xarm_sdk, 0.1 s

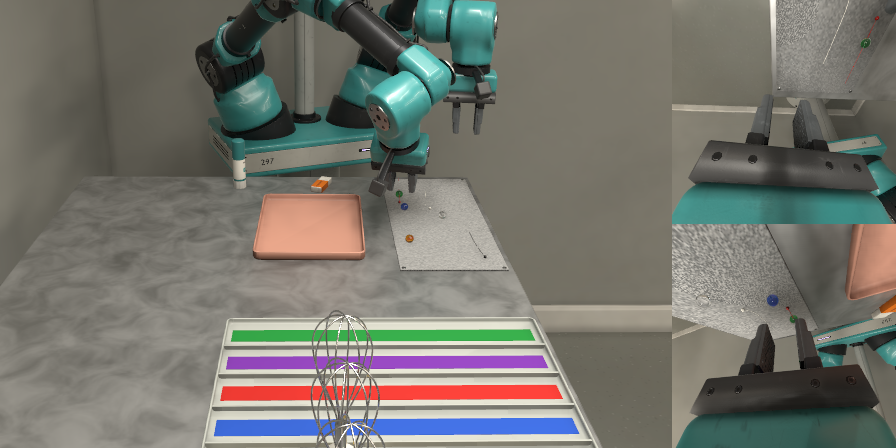R 694 -76 56, -40 30 -87, -60 -80 0, 28. L 644 82 127, -1 0 -100, -49 -87 0, 28. Camera 1882 -696 559, -84 35 -41, 38 93 1
right.set_servo_cartesian([694.2, -76.2, 55.6, -179.9, 29.8, -36.5])
right.set_gripper_position(257)
left.set_servo_cartesian([643.7, 81.6, 127.1, -180.0, 0.5, -29.1])
left.set_gripper_position(251)

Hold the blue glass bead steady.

right.set_servo_cartesian([698.5, -71.1, 49.5, -179.7, 30.2, -36.9])
left.set_servo_cartesian([643.8, 81.6, 126.9, -180.0, 0.5, -29.0])
